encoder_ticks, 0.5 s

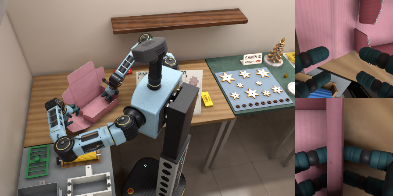R joints 92 42 -125 113 -127 60 8, 464 -173 14, 35 -7 -94, -18 -98 0, 3, tips 19 -14 107, 19 5 106, -19 4 106, -19 -16 107. L joints 74 50 -82 93 -79 71 -62, 495 153 113, -4 -43 -90, -16 -89 43, 32, tips 19 24 109, 19 -24 109, -19 -25 110, -19 24 109. Torso joints 752. Base. Camera -310 832 1351, 29 -61 -73, -89 -46 3
3096,2522,630,3338,601,2727,2136,3,19,-14,107,19,5,106,-19,4,106,-19,-16,107,2889,2623,1115,3109,1145,2861,1344,32,19,24,109,19,-24,109,-19,-25,110,-19,24,109,752,0,0,2048

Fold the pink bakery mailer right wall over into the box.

3088,2518,629,3330,594,2723,2139,0,19,-5,99,19,-6,96,-19,-6,98,-19,-8,104,2798,2544,1157,2729,1277,2909,995,32,19,25,109,19,-25,109,-19,-24,110,-19,24,109,752,0,0,2048
